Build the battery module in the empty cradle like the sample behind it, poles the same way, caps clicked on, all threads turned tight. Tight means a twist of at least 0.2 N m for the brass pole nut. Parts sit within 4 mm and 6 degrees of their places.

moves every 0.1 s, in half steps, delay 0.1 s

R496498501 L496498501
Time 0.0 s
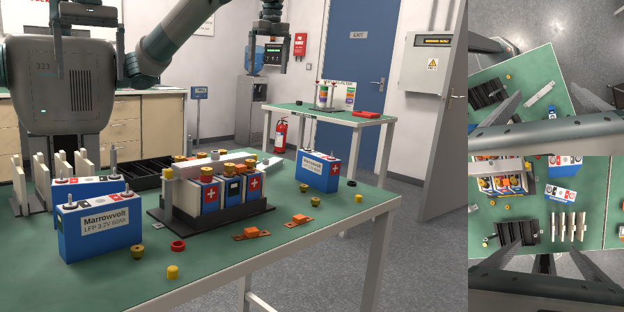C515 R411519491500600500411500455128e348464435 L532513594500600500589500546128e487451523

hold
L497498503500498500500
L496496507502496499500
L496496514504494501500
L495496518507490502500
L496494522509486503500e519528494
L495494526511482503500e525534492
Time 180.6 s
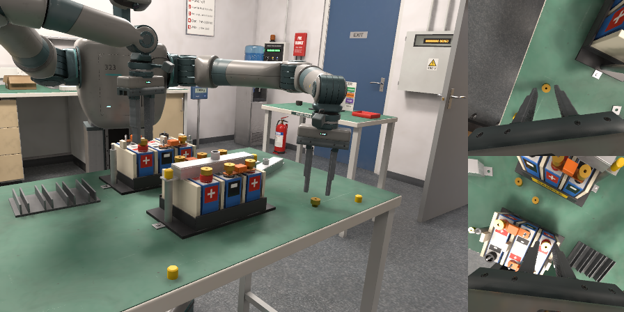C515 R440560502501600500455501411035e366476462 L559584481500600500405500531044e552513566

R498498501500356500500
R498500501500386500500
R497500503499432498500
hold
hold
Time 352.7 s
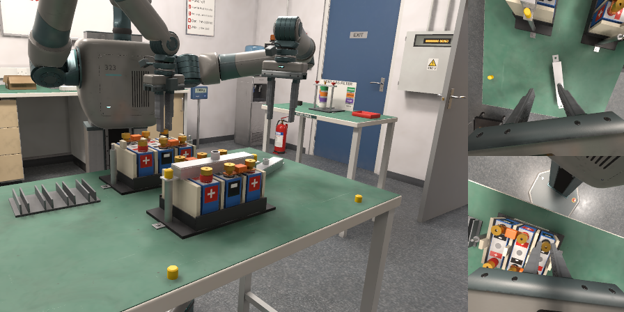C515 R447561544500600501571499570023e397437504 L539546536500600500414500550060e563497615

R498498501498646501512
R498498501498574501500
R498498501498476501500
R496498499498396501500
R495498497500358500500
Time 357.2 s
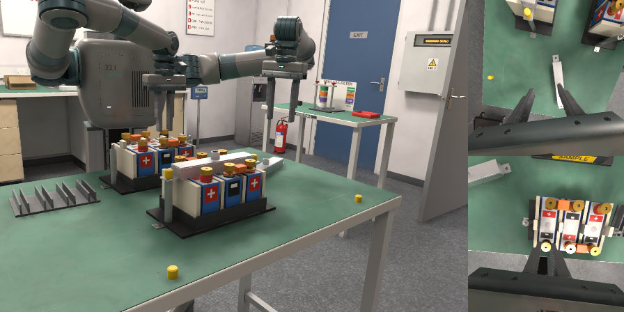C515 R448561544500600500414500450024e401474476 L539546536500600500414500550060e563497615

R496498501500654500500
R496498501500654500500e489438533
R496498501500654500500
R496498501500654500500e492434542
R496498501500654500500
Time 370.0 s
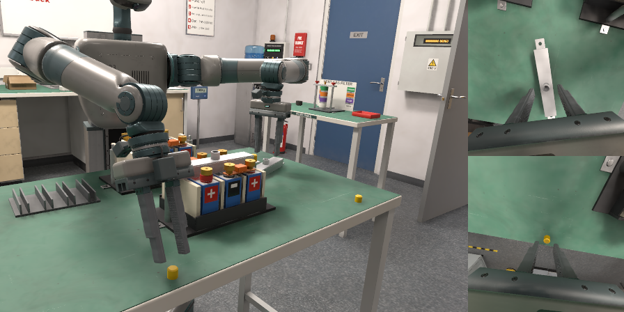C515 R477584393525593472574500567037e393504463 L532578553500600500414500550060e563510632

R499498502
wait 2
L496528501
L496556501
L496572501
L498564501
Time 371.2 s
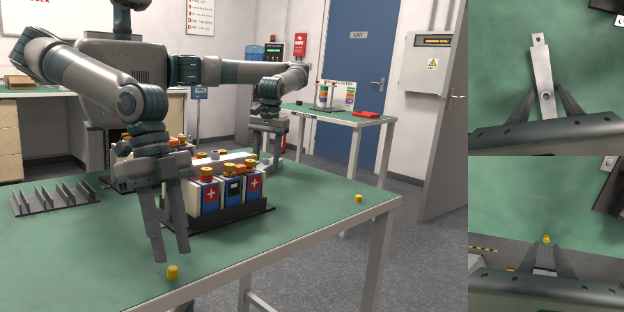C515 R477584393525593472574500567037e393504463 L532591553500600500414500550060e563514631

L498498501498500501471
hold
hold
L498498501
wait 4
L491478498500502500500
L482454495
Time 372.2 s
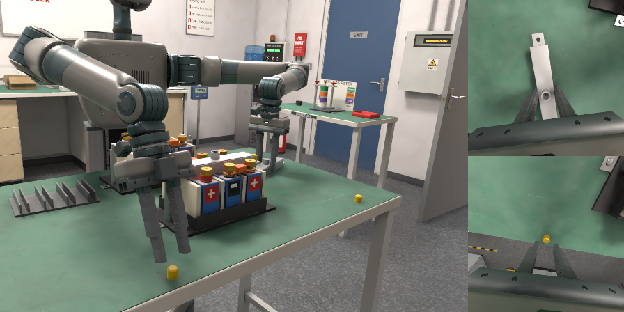C515 R477584393525593472574500567037e393504463 L532591553500600500414500550040e563514632

L459420487500506500500
L437398479499506498500
L419384472499510498500e505450427
L409382469500510500500e501438412
L400390468500512500500e498434402
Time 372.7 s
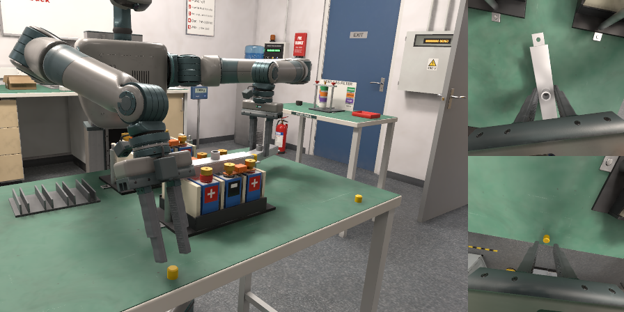C515 R477584393525593472574500567037e393504463 L524576550500600499415501553040e564509625

L393398465501512502500e490430390
L382410463502512499500e486428377
L373418459501514502500e471426364
L363428456500514500500e460424353
L358438453501516502500e446426351
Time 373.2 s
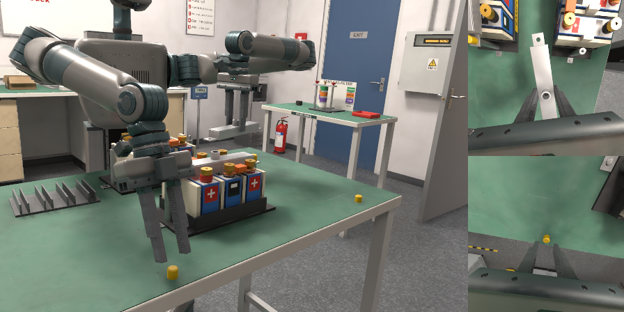C515 R477584393525593472574500567037e393504463 L502556543501600500420501561040e561494602

L356448454501516502500e433430349
L356460454501516502500e426438353
L361472454499516502500e420450361
L368488457498514501500e416462369
L379506459499512502500e418482381
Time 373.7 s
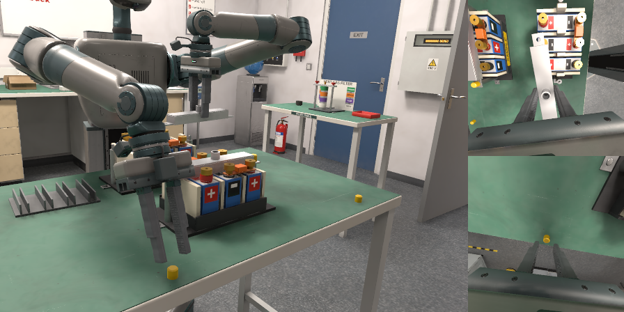C515 R477584393525593472574500567037e393504463 L473546533501600500428500569040e548479571

L388522463501512502500e421494390
L393538465501512502500
L402548467498512501500
L422550476498508501500
L447542485498506501500
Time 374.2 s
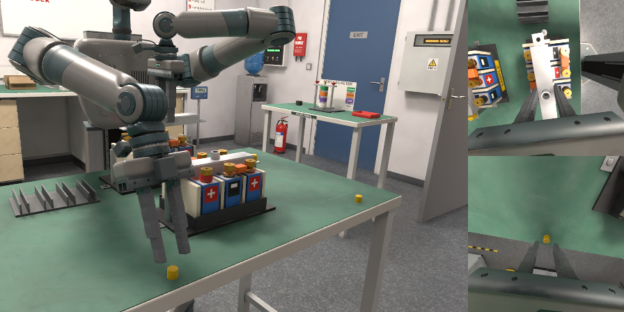C515 R477585393525593472574500567037e393504463 L450551525501600501434500575040e530476548

L473526494
hold
L498502501
hold
hold
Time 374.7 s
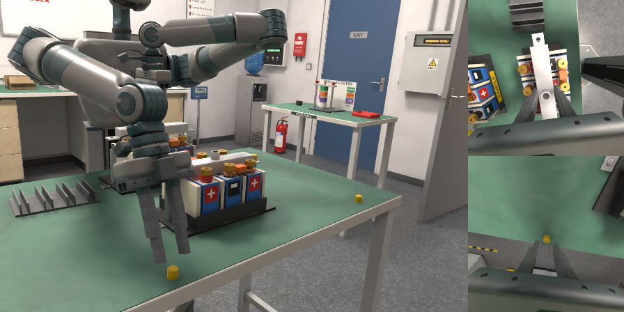C515 R477584393525593472574500567037e393504463 L443556523500600500436500577040e525479541

hold
hold
hold
L501498504
hold
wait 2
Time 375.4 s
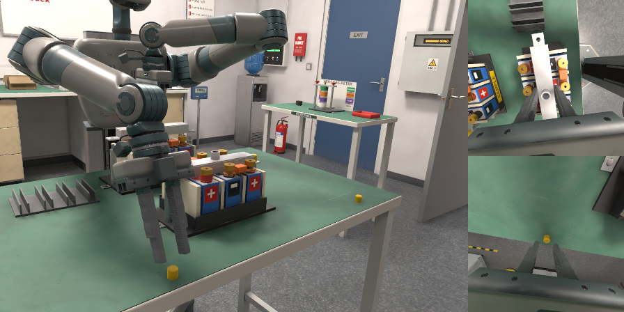C515 R477584393525593472574500567037e393504463 L443557523500600500436500577040e525479541

hold
L499500502
L499504502
L501508502501500502500
L501510502
L501510502
L499510502
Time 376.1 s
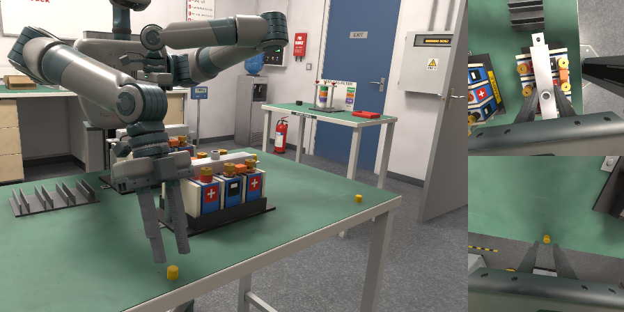C515 R477584393525593472574500567037e393504463 L444558523499600500436499577040e526480541

L499510502
L499510502
L499510502
L499510502
L499510502
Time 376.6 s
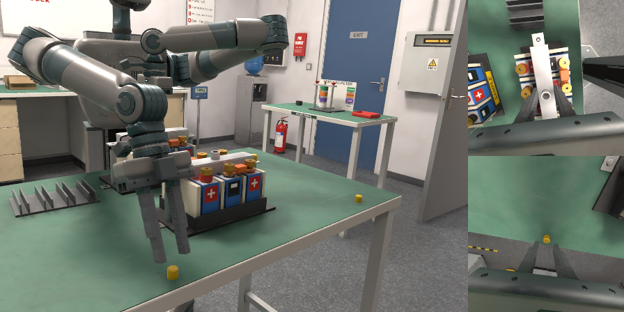C515 R477584393525593472574500567037e393504463 L444561523499600500436499577040e526482540

L499510502
L499510502
L499508502
L499506502
hold
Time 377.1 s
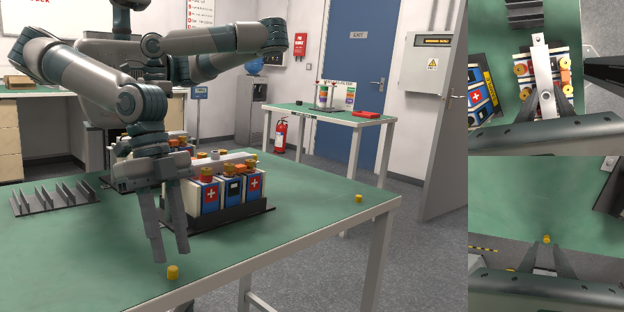C515 R477584393525593472574500567037e393504463 L444564523499600500436499577040e526484539

L498500501500500500510
L498500501500500500507
hold
hold
hold
hold
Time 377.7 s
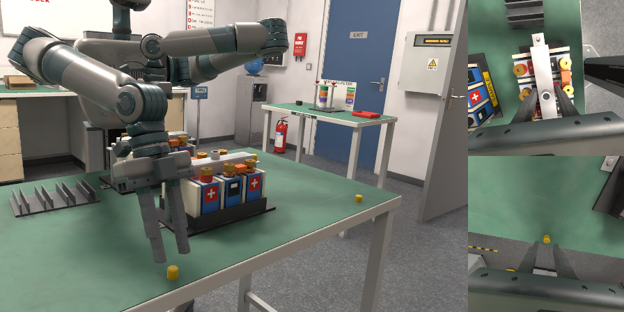C515 R477585393525593472574500567037e393504463 L443564523499600500436499577047e526485539

R497516505 L501470502
R497534505 L504444501
R497542505 L516426499e512458532
R497534505 L530430497501498498490e520462538
R497520505 L552446493e535478546
R499510504500500500463 L572464489503498497500e544498549
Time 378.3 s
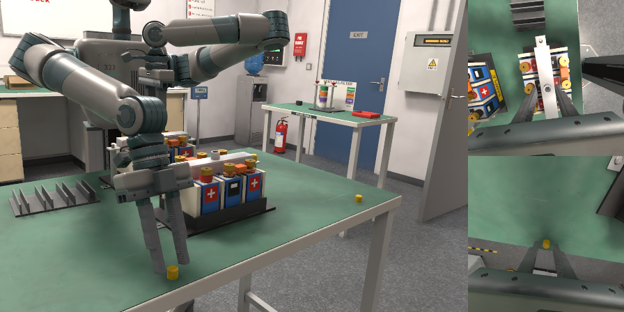C515 R477590393525593472574500567037e394507463 L446554523500600500436500577036e527479543

L597488483503500497500
L617506479505500494500
R499500502 L637524475505498494500
L648532472504498493500
L655538472504498493500e564550573
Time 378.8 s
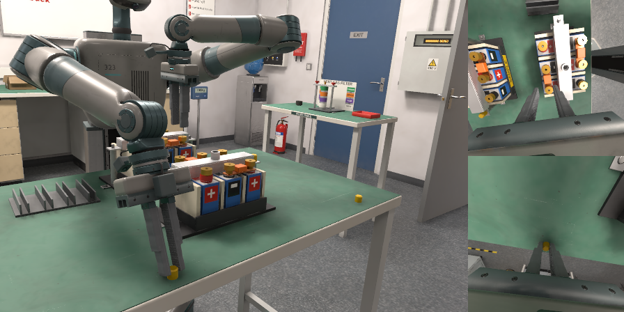C515 R477592393525593472574500567017e394508463 L466552518502600503436499577037e539482556

L658540471503498491500e554546569
L658540471504498493500e547542565
L658540471505498490500
L658540471
L658540471503500491500
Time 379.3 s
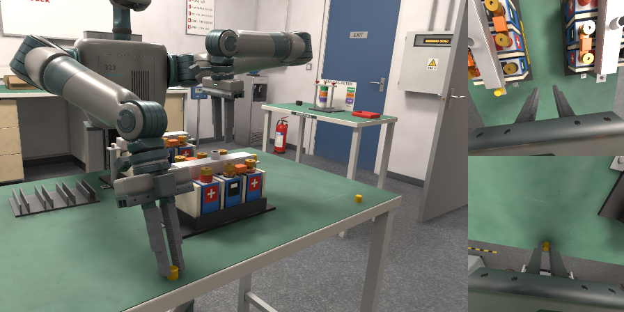C515 R477592393525593472574500567017e394508462 L499560512506600507434499575037e551492571

L660540470503500491500
L658540469505500490500
L658540469506498492500e507524508
L658540469504498493500
L658540469503498491500
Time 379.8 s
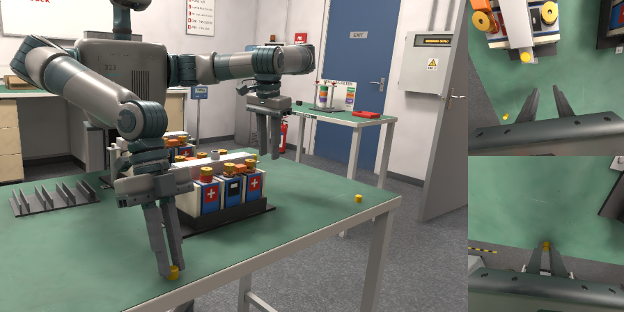C515 R477592393525593472574500567017e394508462 L532569506511599511434499575037e556499578

L658538469503500491500
L657538467503500491500
L657538467503500491500
L657538467503498491500
L653538468503498491500
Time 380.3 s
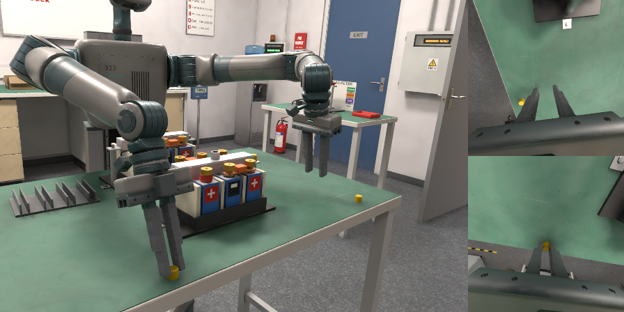C515 R477592393525593472574500567017e394509462 L566578499514598515433498574037e556504575

L632532473502500491500
L604526477502500491500
L562512485
L529504491
hold
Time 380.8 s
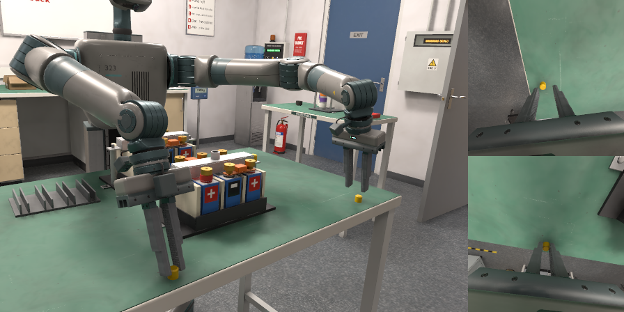C515 R477592393525593472574500567017e393508462 L592585495518597518432499573037e550511563

hold
hold
hold
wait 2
L495496497
hold
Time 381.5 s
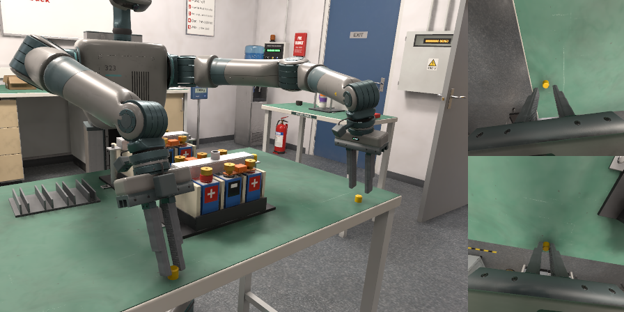C515 R477592393525593472574500567017e393509462 L593585494519597517432500574037e550511562

hold
hold
hold
R493484511500498500500
R486468523500492500500
R471454550500480500500e445440483
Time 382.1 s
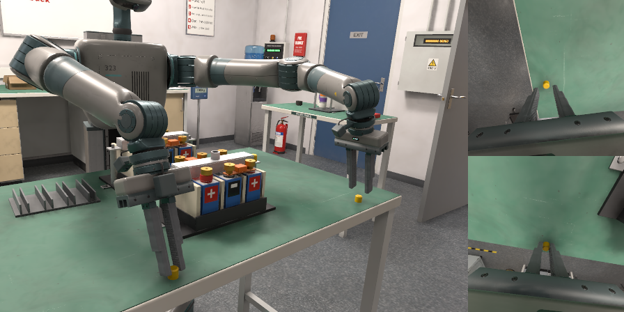C515 R477592394525593473574500567017e393508462 L593585493519597517432500574037e550511562

R455448580500468500500
R441450608502458499500
R433452625502452499500
R429452632502448501500
R429452637502446501500
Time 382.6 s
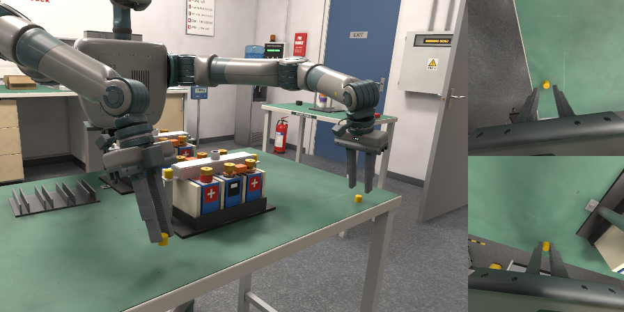C515 R469582410531593478558501582017e374492459 L593585493519597517432500574037e550510562

R427452637502444501500e393460499
R427452637502444501500e399466504
R425452638502444501500e404472506
R425454638502446501500e409478509
R425454638502446501500e413484510
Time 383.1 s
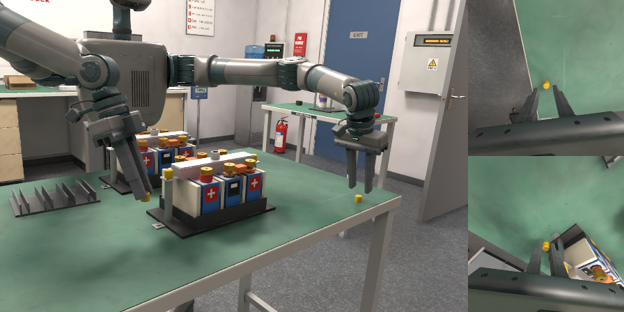C515 R455573438536593491522501598017e351481459 L593585493519597517432500574037e550510562

R426454635502446501500e418486512
R426452635502444501500e422490513
R424452636502444501500e427492514
R425452638502444501500e433494514
R423454638502444501500e438494515
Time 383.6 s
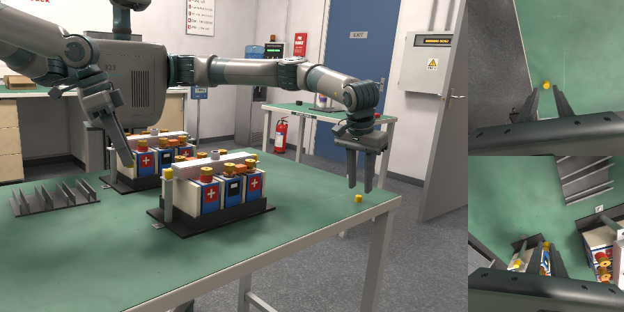C515 R440563466537593505484501599017e333477462 L593585493519597517432500574037e550510562

R425456638502446501500e446496514
R424460634501446502500e454496514
R430474621501450502500e467500510
R441490602500458500500e475504506
R459512573502470501500e491512497
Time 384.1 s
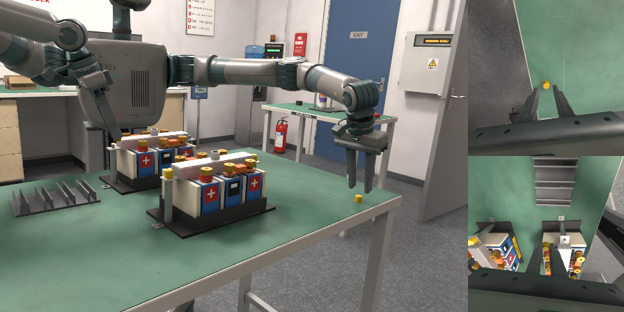C515 R424555493532593518448501585017e321475466 L593585493519597517432500574037e550510562

R474528544502482501500e500518492
R488530522e505518490
Re504512493
R497506505500498500500
L497496503
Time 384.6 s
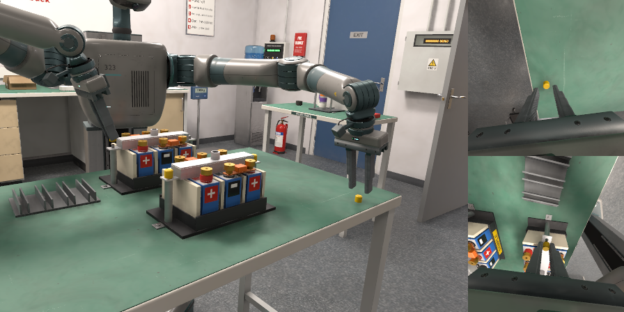C515 R419559503528593524437500577017e320477465 L593585493519597517432500574037e550511561

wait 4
R498500501
hold
hold
hold
R498500501
R500504500
